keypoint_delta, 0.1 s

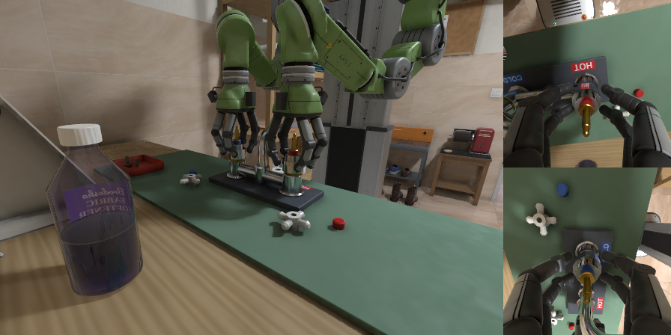R -36 134 584, 0 100 0, 61 0 79, 40, tips 19 -28 147, 18 28 146, -18 28 146, -18 -28 146. L 86 135 478, 0 100 0, 61 0 -79, 40, tips 19 28 146, 18 -28 146, -18 -28 147, -18 28 146. Base. Camera 228, 0 30 95, 100 0 0

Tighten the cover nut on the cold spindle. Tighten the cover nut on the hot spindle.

R500500500528500483473501516t500500500i500500500m500500500r500500500 L500500500518501525481501476t500499500i500500500m500500500r500501500 B500500500
